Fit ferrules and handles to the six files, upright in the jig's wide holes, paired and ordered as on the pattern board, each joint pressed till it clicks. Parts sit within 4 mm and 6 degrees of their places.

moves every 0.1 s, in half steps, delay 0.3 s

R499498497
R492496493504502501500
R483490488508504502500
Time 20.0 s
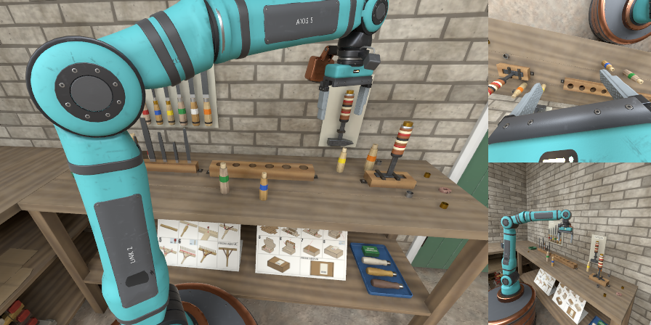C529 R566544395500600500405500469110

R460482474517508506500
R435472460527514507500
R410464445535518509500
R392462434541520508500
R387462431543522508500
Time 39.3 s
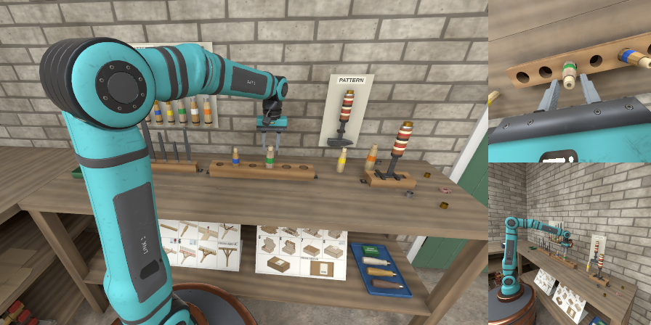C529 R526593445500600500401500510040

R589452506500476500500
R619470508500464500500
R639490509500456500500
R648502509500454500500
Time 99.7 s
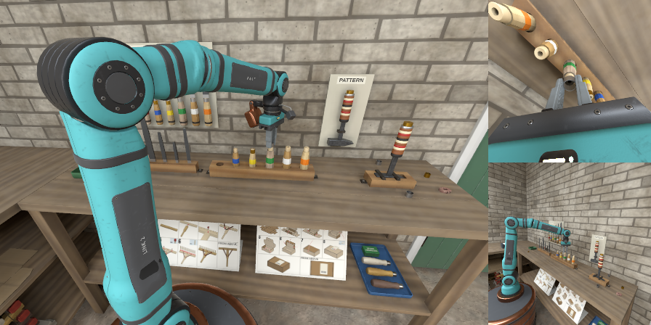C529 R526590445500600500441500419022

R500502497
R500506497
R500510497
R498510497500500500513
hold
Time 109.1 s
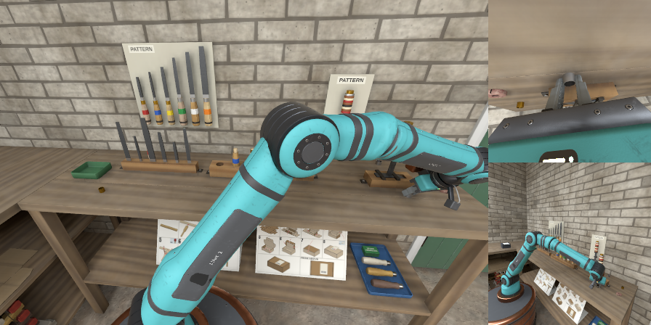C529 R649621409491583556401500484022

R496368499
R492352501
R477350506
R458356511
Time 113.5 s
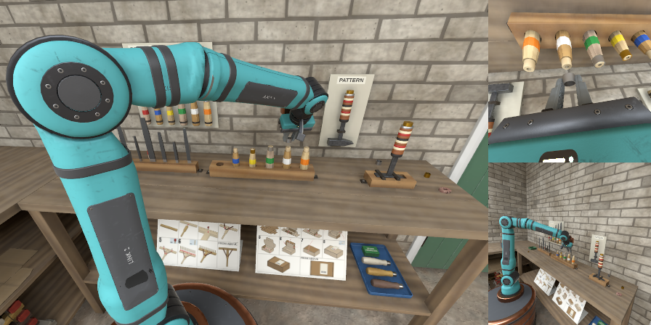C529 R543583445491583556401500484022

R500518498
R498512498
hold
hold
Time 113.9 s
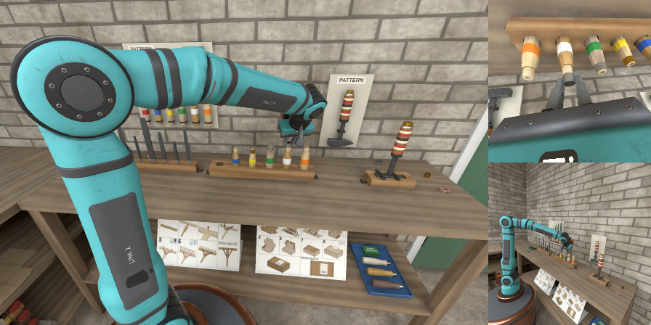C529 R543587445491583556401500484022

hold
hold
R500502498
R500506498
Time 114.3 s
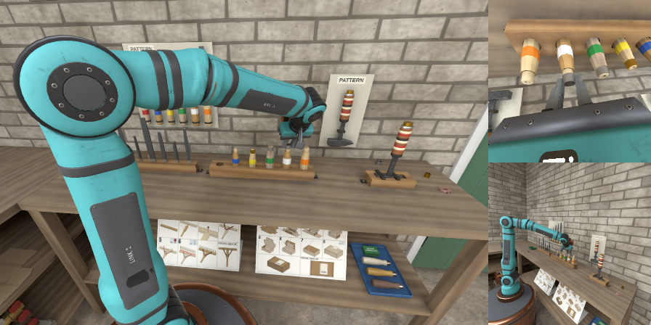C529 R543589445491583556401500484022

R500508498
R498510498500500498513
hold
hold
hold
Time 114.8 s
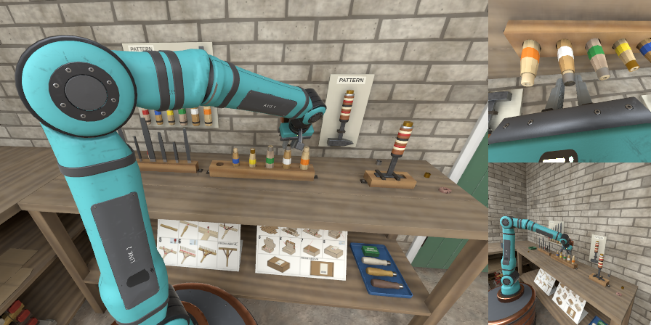C529 R543590445491583556401500484022

R498496498
R498484498
R498474500496500499500
R498472498480500497500
R501480496462500494500
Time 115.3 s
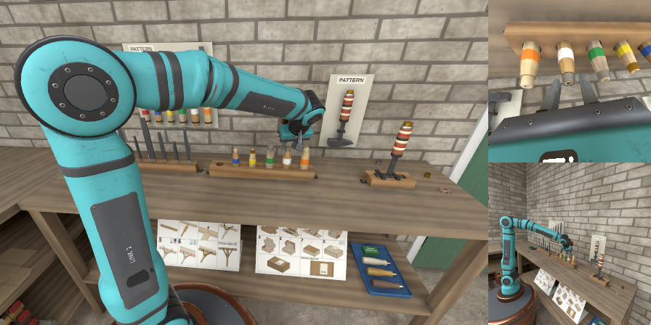C529 R543591445492583556401501484035

R501488494445500491500
R501490492437500490500
R502490490433500489500
R502488490435502489500
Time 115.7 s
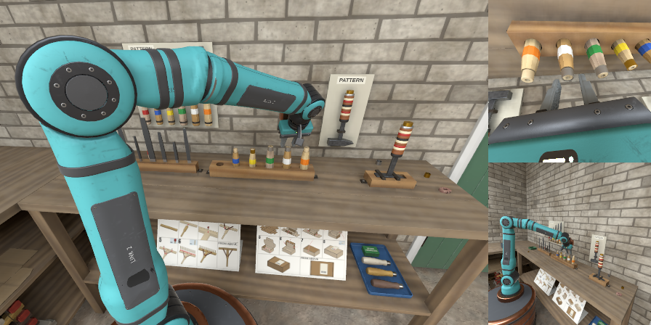C529 R543588445492587550401500484035

R501490492447502491500
R501490494461502493477
R499492494476500496500
hold
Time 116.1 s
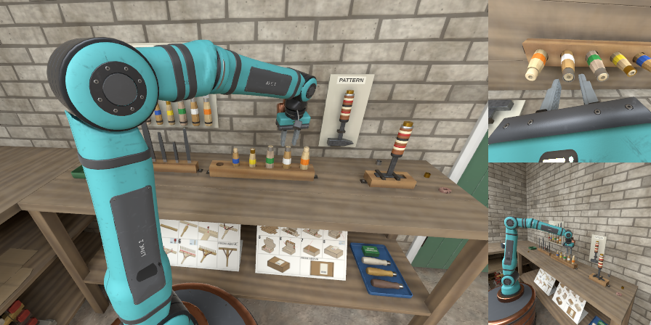C529 R543587444497598518401500484035

hold
R500498498
R498508498
R498518498
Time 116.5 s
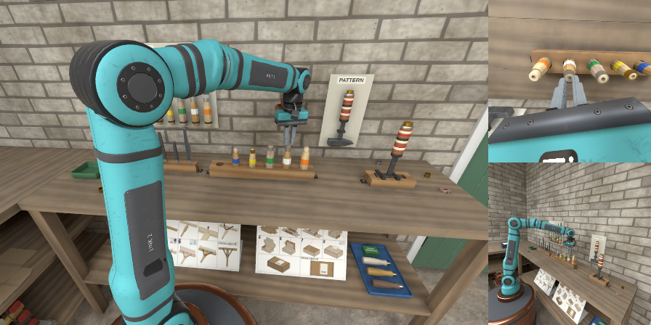C529 R543586443500600501401500484012

R498530498
R498536498
R498538498
R498540498
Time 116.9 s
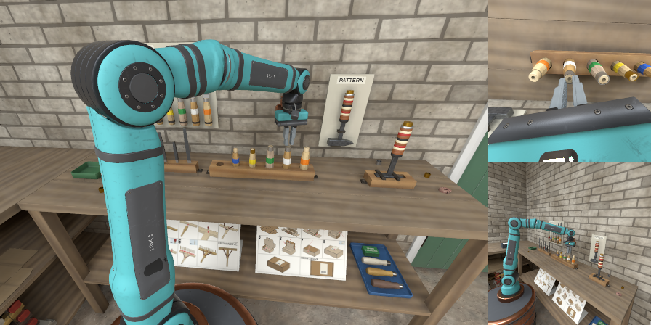C529 R543587443500600500401500484012

R498542498
hold
hold
hold
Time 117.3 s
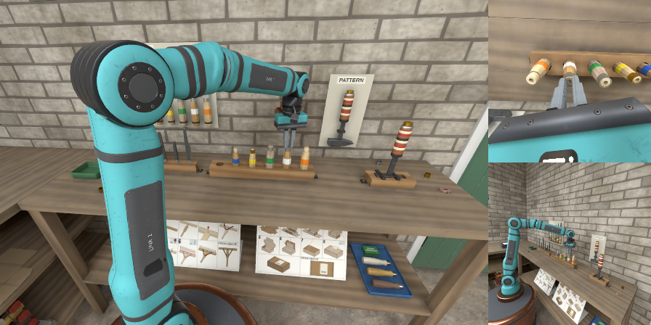C529 R543589443501600501401501484012

R498530498
R498520498
R498508498
R498496498
R498482498
R500464498
R505428493
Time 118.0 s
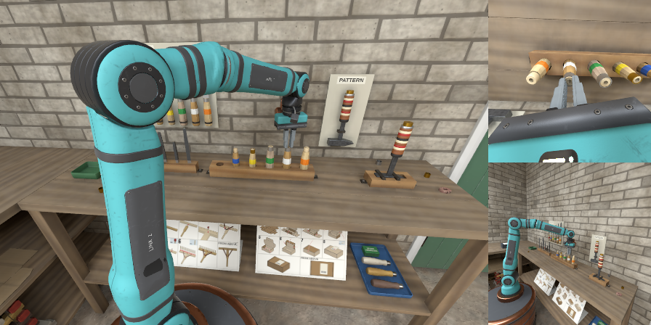C529 R543589443500600501401501484012

R518396489
R546384481504502501500
R575388474506504501500
R605416466510506502500
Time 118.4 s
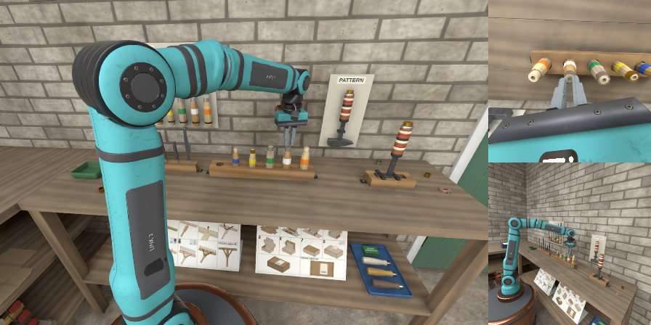C529 R543586443500600500401500484012

R626446459514508502530
R638476456516510502500
R646496453516510500500
R647506452516510500500
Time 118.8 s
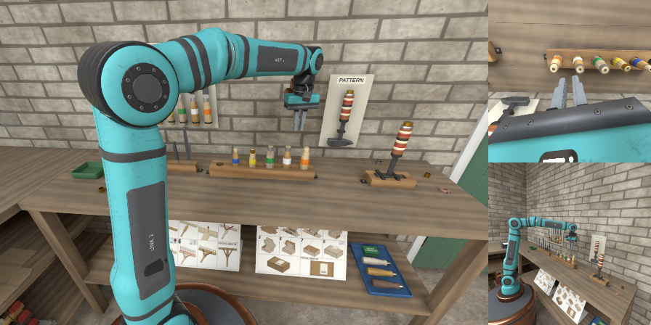C529 R552569440500600503401500485012

R648512452514508500500
R647514452514508499500
R649514452514508499500
R646514453514508499500
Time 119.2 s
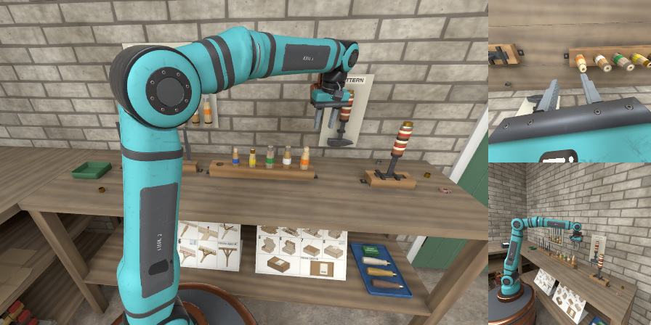C529 R574567434499599511400500490042

R648514452516510499500
R647514452516510499500
R648514452516510499500
R647514452514508498500
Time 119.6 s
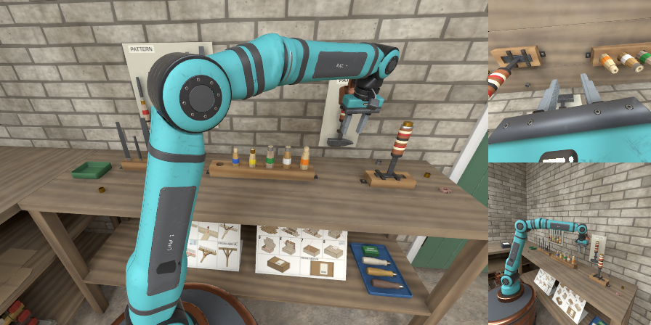C529 R596570427499598519400500495042

R647514452514508498500
R648514453514508500500
R648514451516510500500
R649514452516510500500
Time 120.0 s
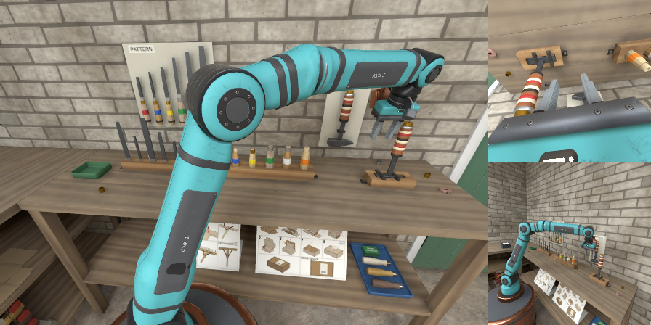C529 R619572421500596527400500500042

R647518456516510498500
R647526468518510497500
R643540482518510497500
R627560510514508497500
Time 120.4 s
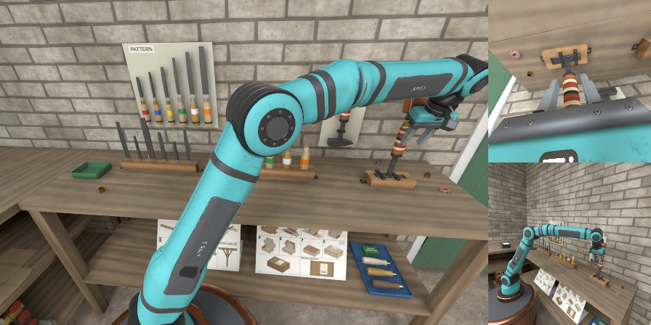C529 R641575414501594534400499504042

R605580538
R575594569
R553602591
R546600602
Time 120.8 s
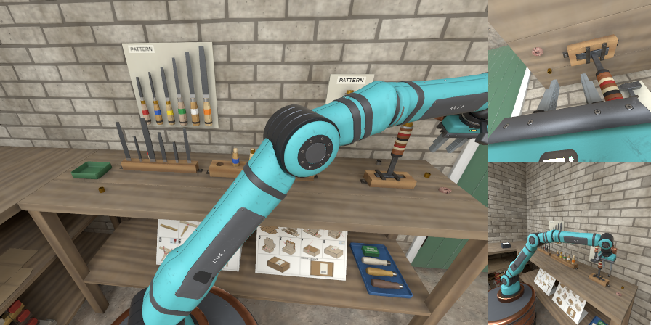C529 R663580410504591542400500509042

R552596603
R568586596
R577576587
R571556565
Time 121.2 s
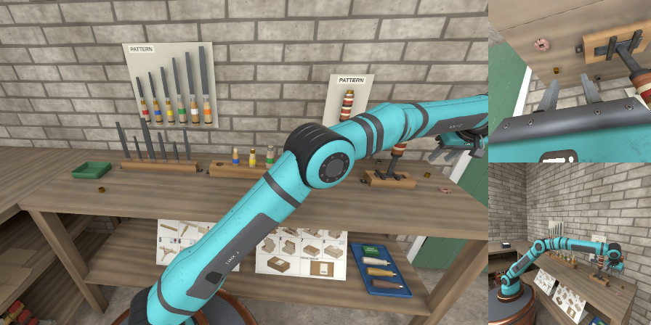C529 R674595422504590543400500510042

R553538547
R531518525
R513506511
hold
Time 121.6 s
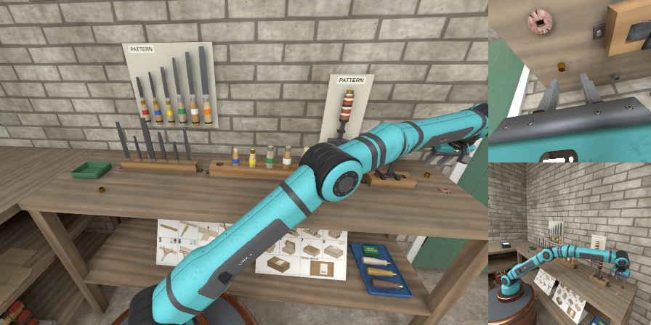C529 R685608436505590543401500510042

hold
hold
R500512498
R500526498
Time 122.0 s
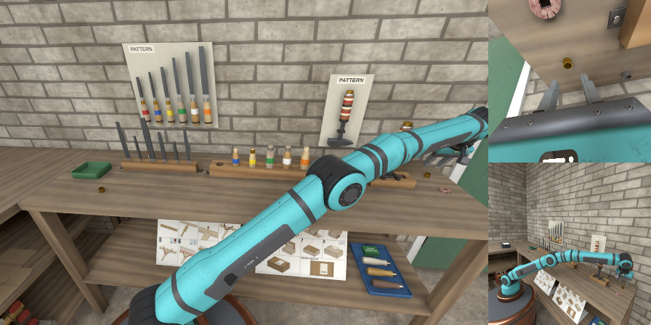C529 R689610440505590543401500510042

R498542500
R498552500
R498550500
R498546498
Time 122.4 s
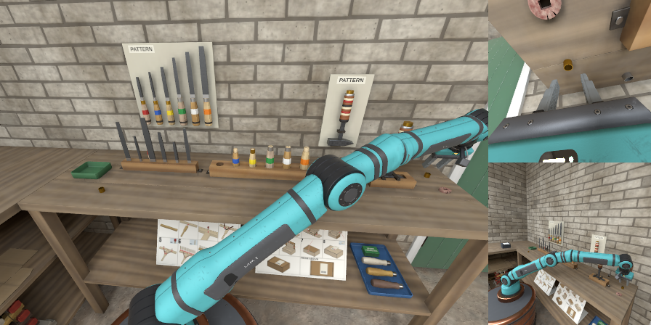C529 R689613440505590543401500510042

R498530498
hold
hold
R500498496500500500460
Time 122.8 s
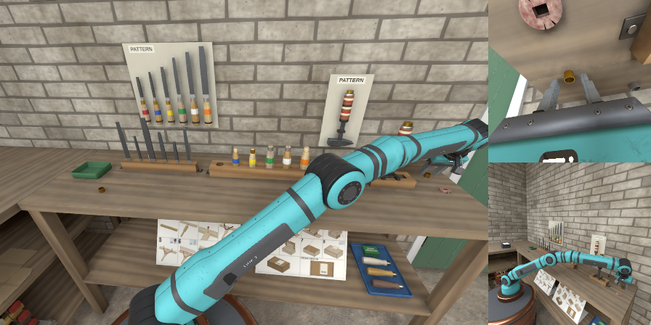C529 R689621440505590543401500510042

R500496496500500500460
R500496496500500500464
hold
R498496498
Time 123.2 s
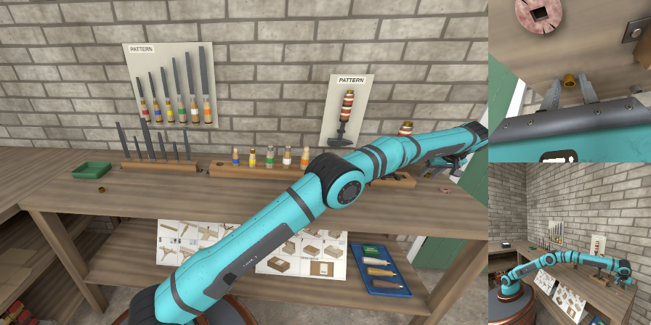C529 R689622440505590543401500510025

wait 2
R498482498
R494464497
R475434486
R451410475
R433390455
R427380439
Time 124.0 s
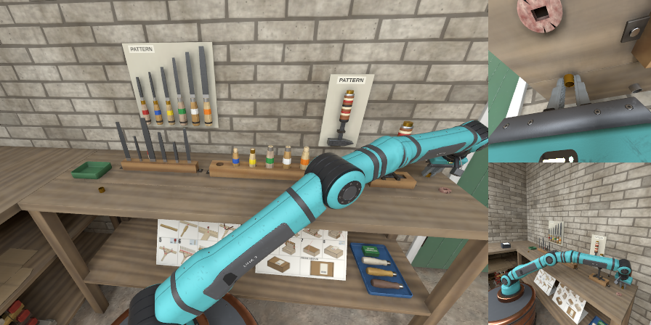C529 R689621440505590543401500510018

R436378422
R445378411
R450380403
R446386403
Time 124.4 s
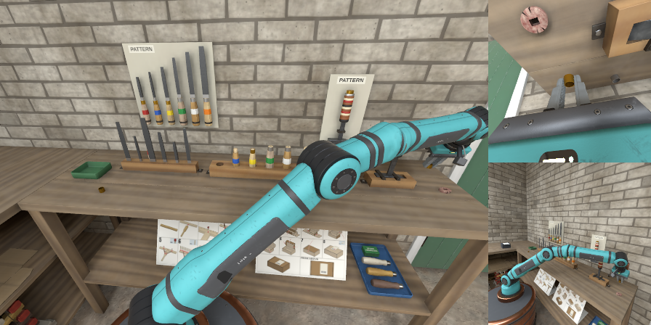C529 R681606435505590543401501510018

R419402420
R390420445
R363446474
R349466497
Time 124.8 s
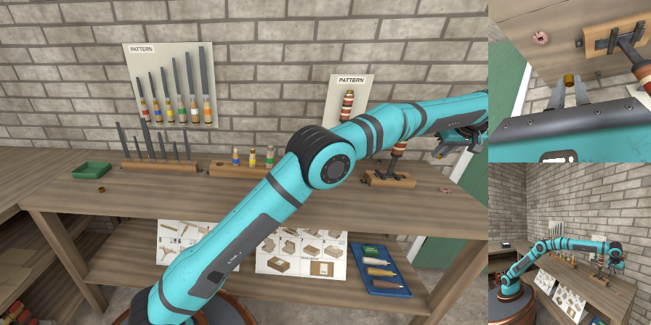C529 R673589421505590543401500510018

R343484514
R342494524
R340496528
R340498530
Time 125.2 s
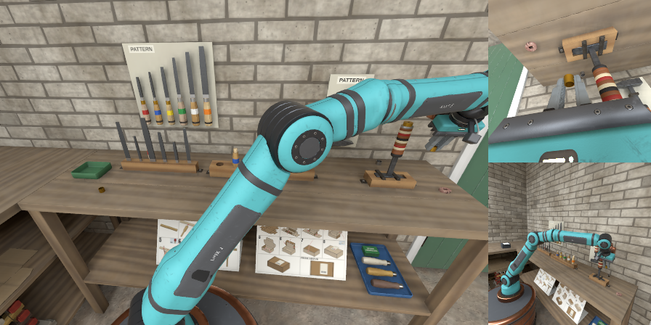C529 R655579415505590543401501510018

R340498530
R340498530
R340498530
R340498530
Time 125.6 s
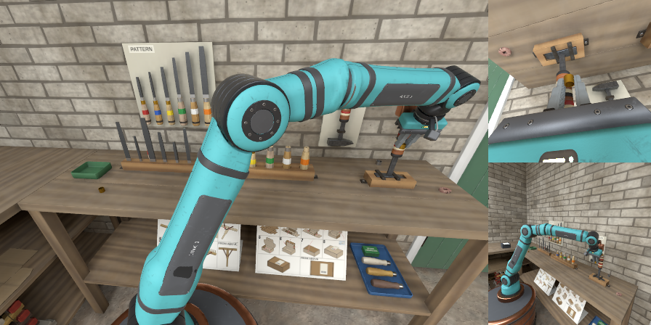C529 R632578420505590543401501510018

R340500531
R340500530
R340500530
R340498532
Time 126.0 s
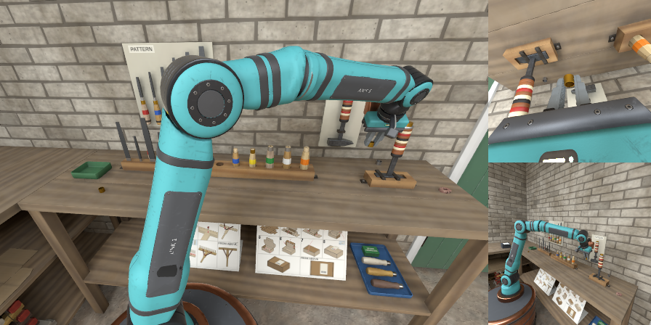C529 R608578425505590543401501510018

R342498530
R342498530
R342498530
R340498530
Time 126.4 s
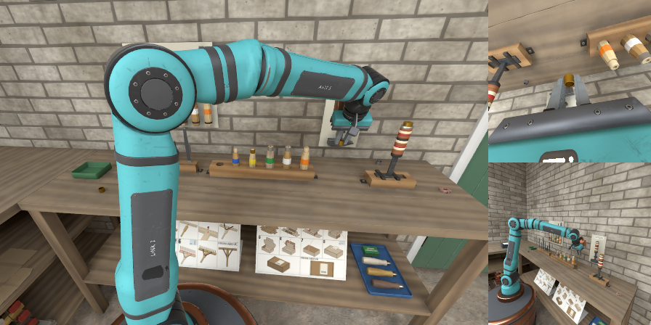C529 R584579430505590543401501510018

R340498531
R340498531
R340498531
R340498533
